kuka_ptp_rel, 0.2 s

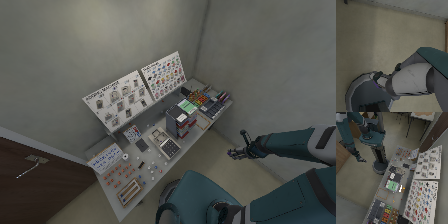R joints 0 16 139 25 47, 364 34 396, -41 44 -80, 55 -58 -60, 0, tips 49 49 118, 21 48 122, 6 38 106. Torso joints 935. Base. Camera -2 218 1077, 46 36 -81, 62 -79 0

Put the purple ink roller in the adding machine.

PTP_REL {A1 -0.05, A2 -0.05, A3 0.05, A4 0.00, A5 0.06}
SET_base({forward -0.1, left 0.0, turn_left 6.15})
